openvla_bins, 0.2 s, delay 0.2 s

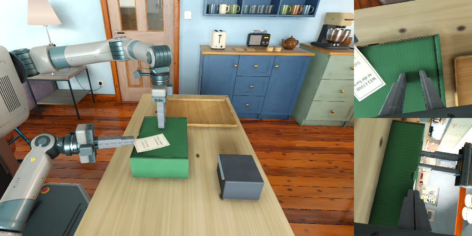R -164 79 680, 95 -4 30, 10 -88 -46, 0. L -61 18 775, -1 87 49, 3 -49 87, 30. Base. Camera 497, 1 -87 -50

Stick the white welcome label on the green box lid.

128 126 127 122 121 140 0 128 128 128 128 128 128 60 128 128 128
